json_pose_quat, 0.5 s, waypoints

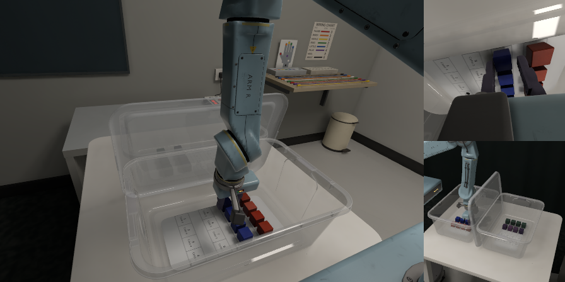R 455 93 30, 17 0 -98, -1 -100 0, 36. Base. Camera 100 298 441, 79 -37 -49, -39 -92 6
{"arm": {"position": [0.455, 0.093, 0.030], "rotation": [0.001, -0.996, 0.003, -0.087], "gripper": 0.036}, "base": [0.000, 0.000, 0.000]}

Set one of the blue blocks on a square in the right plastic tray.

{"arm": {"rotation": [0.003, -0.996, 0.005, -0.087], "gripper": 0.000}}
